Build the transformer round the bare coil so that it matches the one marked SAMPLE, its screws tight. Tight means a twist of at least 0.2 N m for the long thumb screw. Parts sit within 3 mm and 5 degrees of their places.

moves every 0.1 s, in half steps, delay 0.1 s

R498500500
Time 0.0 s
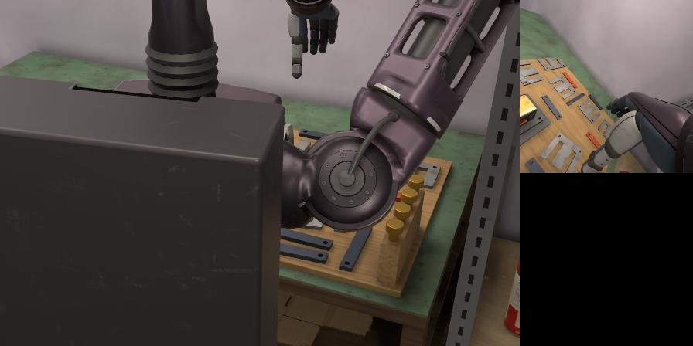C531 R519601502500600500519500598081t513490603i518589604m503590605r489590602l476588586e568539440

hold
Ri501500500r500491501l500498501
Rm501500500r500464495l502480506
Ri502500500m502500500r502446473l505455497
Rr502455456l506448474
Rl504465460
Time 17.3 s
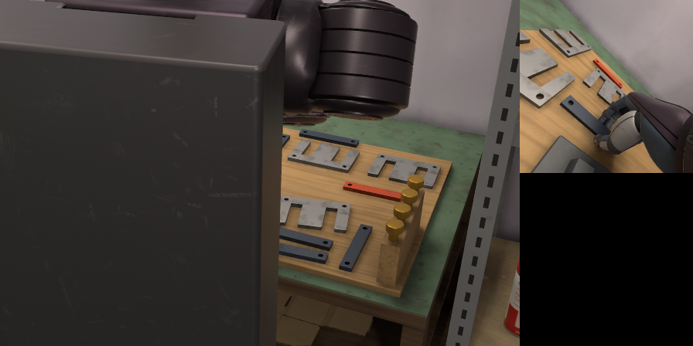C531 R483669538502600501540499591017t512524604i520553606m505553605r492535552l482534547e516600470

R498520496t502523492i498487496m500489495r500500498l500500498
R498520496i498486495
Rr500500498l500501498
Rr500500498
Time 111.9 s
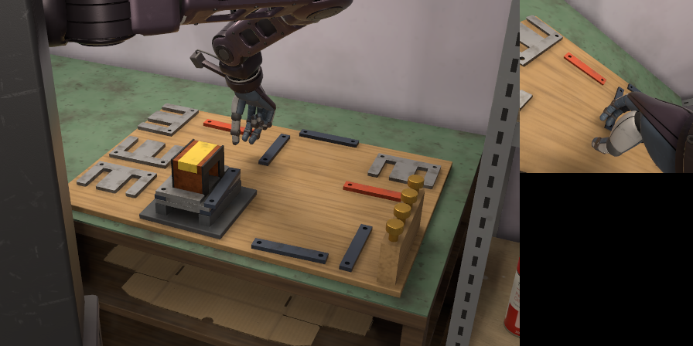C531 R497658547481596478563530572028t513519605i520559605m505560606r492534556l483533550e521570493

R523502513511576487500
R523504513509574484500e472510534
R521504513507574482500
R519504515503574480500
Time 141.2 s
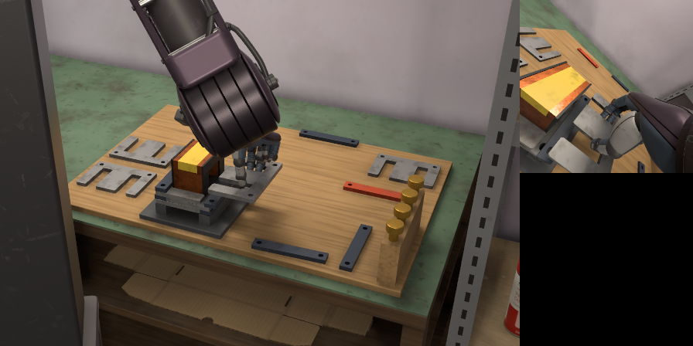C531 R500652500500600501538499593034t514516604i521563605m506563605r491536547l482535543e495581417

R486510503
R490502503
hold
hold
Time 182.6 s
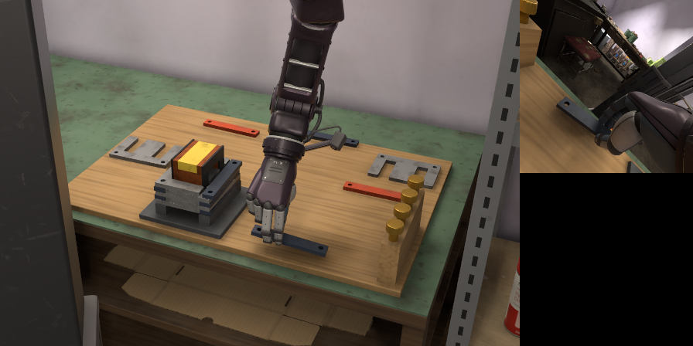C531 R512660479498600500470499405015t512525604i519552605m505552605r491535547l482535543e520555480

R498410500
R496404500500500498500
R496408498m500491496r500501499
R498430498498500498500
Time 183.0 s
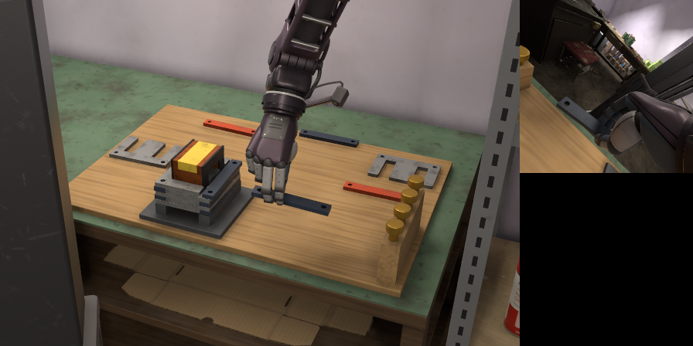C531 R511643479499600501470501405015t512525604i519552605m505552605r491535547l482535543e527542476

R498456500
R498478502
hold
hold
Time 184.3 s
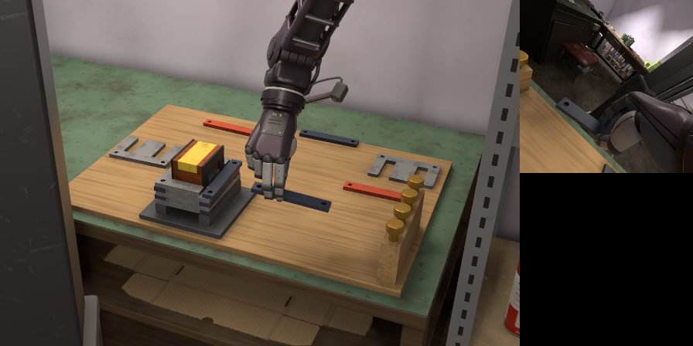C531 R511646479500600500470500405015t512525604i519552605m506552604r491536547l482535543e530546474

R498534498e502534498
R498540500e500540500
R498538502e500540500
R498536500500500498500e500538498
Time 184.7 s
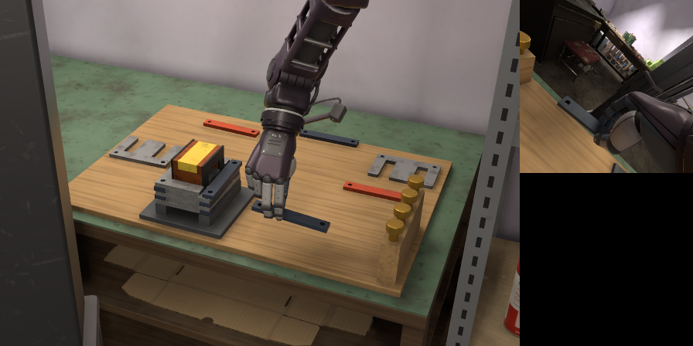C531 R511654479500600500470500405014t514525604i519552605m506552604r491536547l482535543e530554474

R498532500e502534498
R498530498e502534498
R498522500e504528494
R498510500
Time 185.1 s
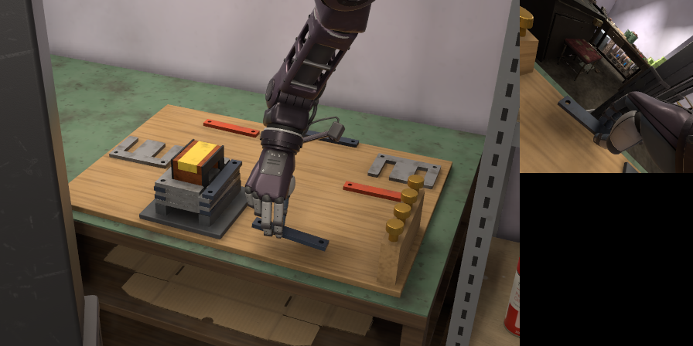C531 R511661479500600500470500405014t514525604i519552605m506552604r491536547l482535543e530560474

R498502500
Rt501521492m499492496
hold
hold
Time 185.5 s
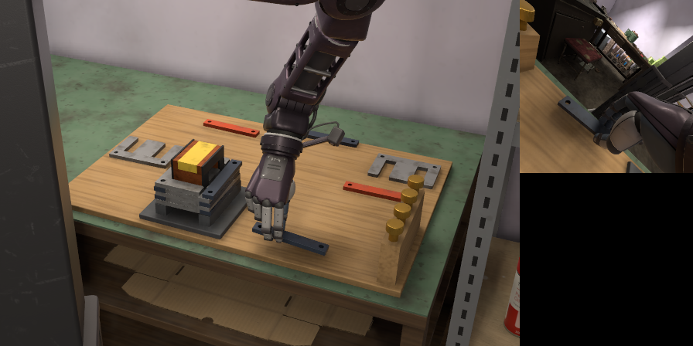C531 R512662479500600500470500405014t513525604i519552605m505552604r491536547l482535543e530562473

R493496512500508500500
R487490525500518500500
R478480543500530500500
R469470556500542500500
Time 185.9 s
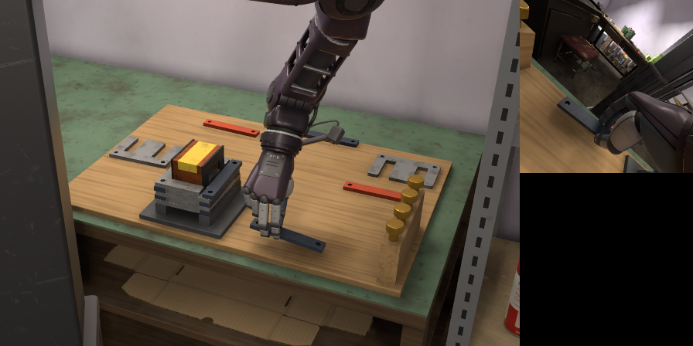C531 R510661482500600500462500408015t513525604i519552605m505552604r491536547l482535543e530561474

R462454570500550500500
R460440576500554500500
R462428576500556500500
R462426574500554500500
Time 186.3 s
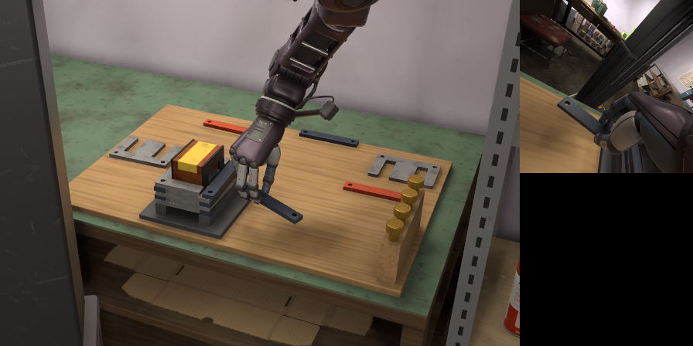C531 R502650498500600500431500428015t513525604i519552605m505552604r491536547l482535543e531558474

R460436576500556500500
R457450582500560500500
R455466590500564502500
R453478593502566500500
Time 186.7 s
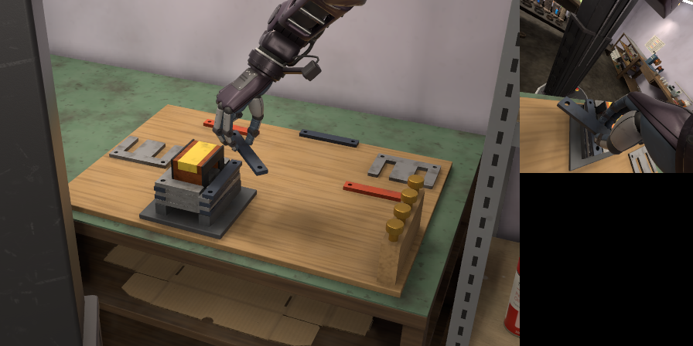C531 R494638515500600500407500464015t513525604i519552605m505552604r491536547l482535543e530557475

R453490591502566500500
R453500589502566500500
R457518582500562500500
R462534566500552500500e478522539
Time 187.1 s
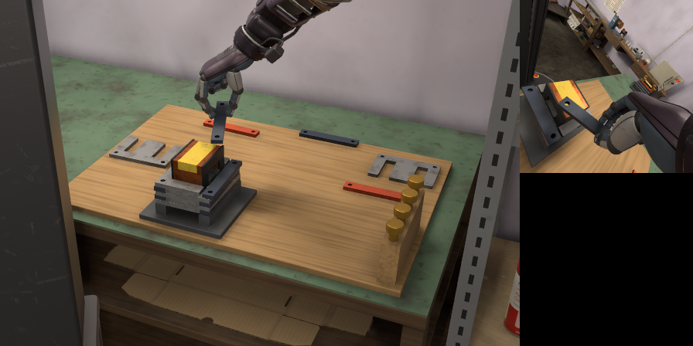C531 R484637534500600500401500511015t513525604i519552605m505552604r491536547l482535543e527561482

R471544544502538500500
R481544525502526498500
R488534503502514498500
R492520494
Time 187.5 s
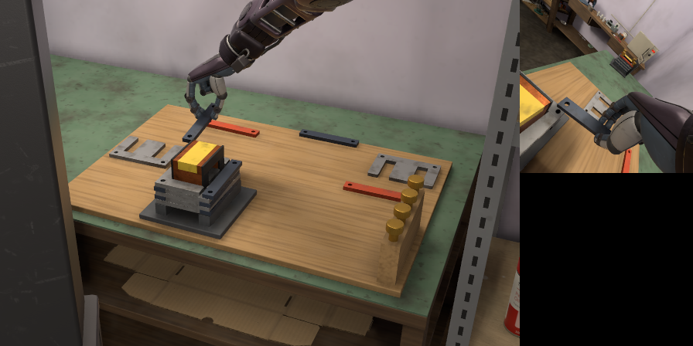C531 R479645543499600499407500536015t513525604i519552605m505552604r491536547l482535543e524565487

hold
hold
R498498498500500500500
Rt501521492i499488496m499492497
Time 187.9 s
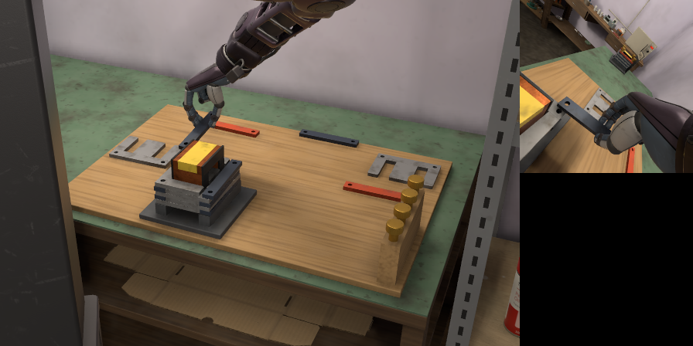C531 R479647542500600500407500537015t513525604i519552605m505552604r491536547l482535543e524565486

hold
hold
R493506482492498506500
R486512463485496509500
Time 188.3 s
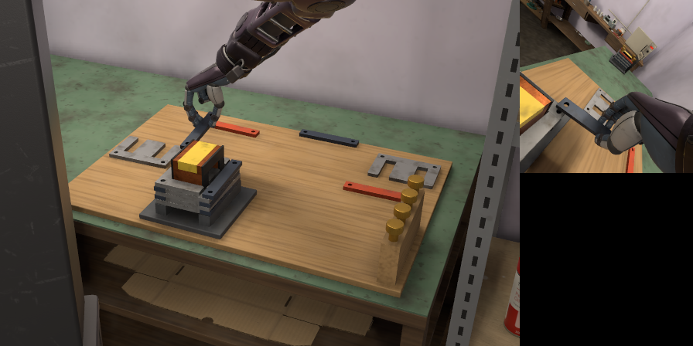C531 R479647542499600500407499537014t511525604i520552605m504552604r491536547l482535543e524566486

R481510449488498507500
R477502443
R479500449
R484500459
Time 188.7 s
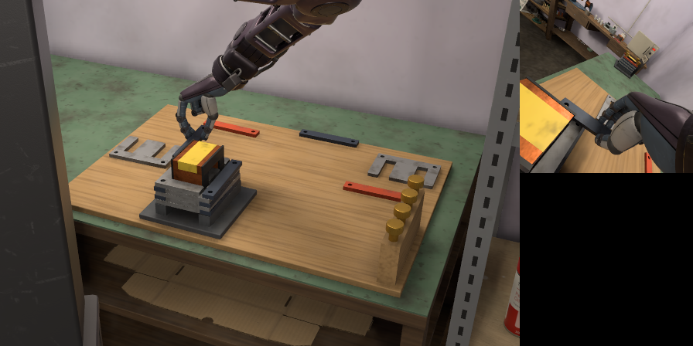C531 R475649531495600493407498536014t511525604i520552605m504552604r491536547l482535543e526565483

R492502473
R499506486
R500510494
R500510500
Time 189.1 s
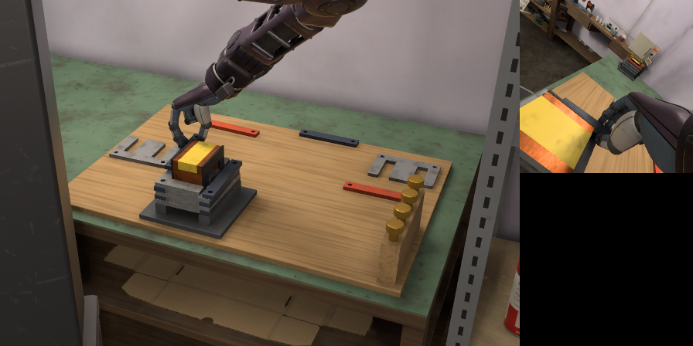C531 R474650526495600493407498536014t511525604i520552605m504552604r491536547l482535543e526565482

hold
hold
Rt502516495i499491497m500493498
R498500500t501505499i500497499m500498499
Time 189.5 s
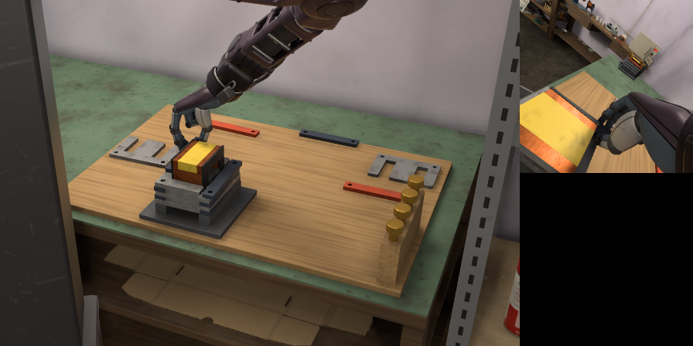C531 R474651526495600493407498536015t512525604i520552605m504553605r491536547l482535543e526565482

R498498500t500499500i500501500m500501500
R500498502502500500500t500497500i500503500m500503500
R505498518508502494500t500495500i500505500m500505500
R512500537515504489500t500495500i499507500m500506500r500499503l500500502
R517500551511504491500m501504500l500499503
R519500555t501499500i500503499r500498506l501498505
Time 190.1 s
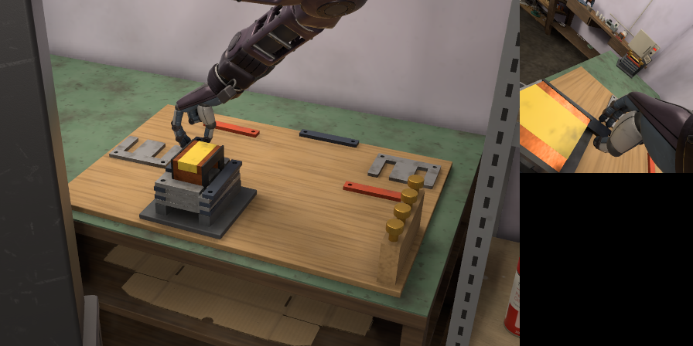C531 R476651532499600499407500537026t512520604i520559606m504559605r491535548l481535543e525566483

R520498543r500499503l500499503
R519500525i500499500
R526504505r500500502l500500501
R531508490l501500501
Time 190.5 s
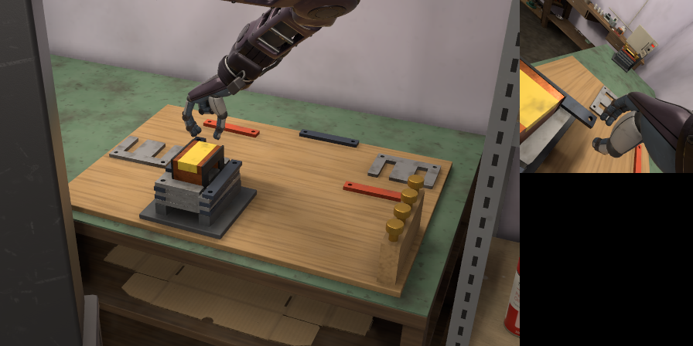C531 R481652540500600499407500538028t512519604i520560605m505560605r491534552l481533547e524567485

R519504483
R499502480r500500502l501500501
R486500471l500500501
R482500463l500500501
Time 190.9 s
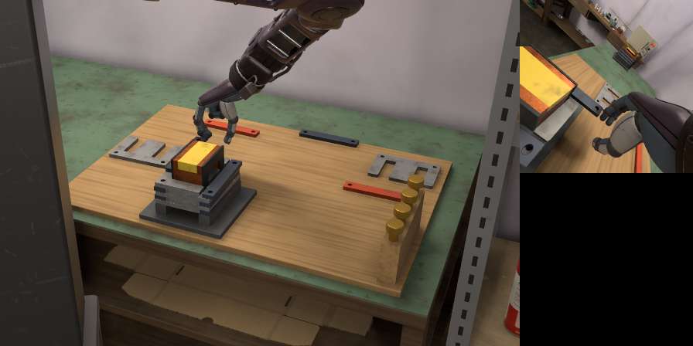C531 R484653536500600500407500538028t512519604i520559605m505560605r492534554l482533548e526566482

R484498463r500500501l500500501
R484498467
R489498475
R493500486
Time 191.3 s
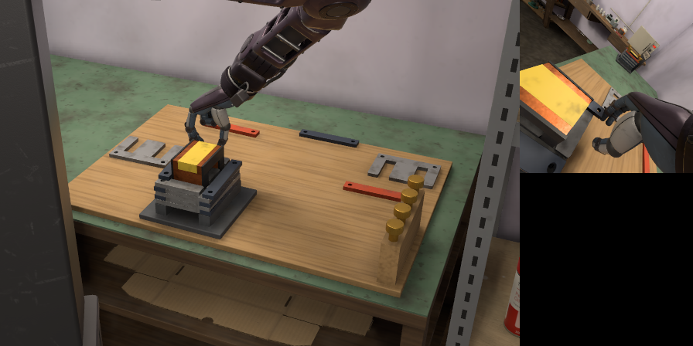C531 R481653529500600500407500538028t512519604i520559605m505560605r492534555l482533549e527564480

R494500494i501501500
R496498500
R501494510e498494508
R505486518
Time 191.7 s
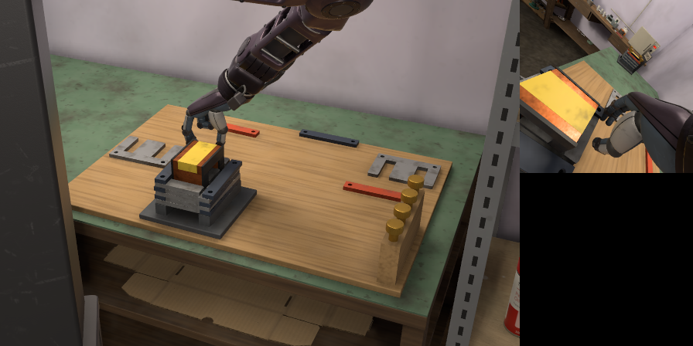C531 R481653528500600500408500538028t512519604i520560605m505560605r492534555l482533550e527564480

R505470522
R505458520i499499500
R503468512
hold
